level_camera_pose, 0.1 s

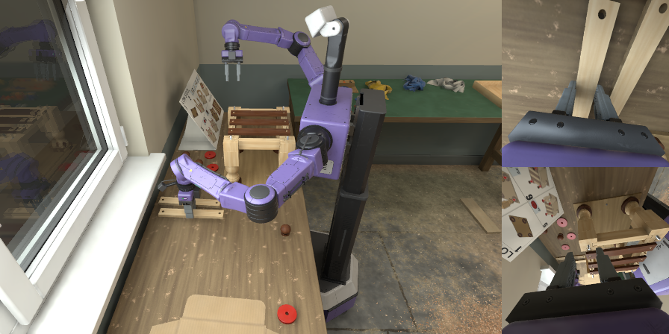R -83 556 1428, 1 90 -43, 100 0 3, 40. L -232 873 895, 0 100 -1, 5 1 100, 35. Base. Camera 897, 0 60 80, 100 0 0
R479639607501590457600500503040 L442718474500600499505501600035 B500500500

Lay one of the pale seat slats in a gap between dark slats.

L444707475500600499505501600020
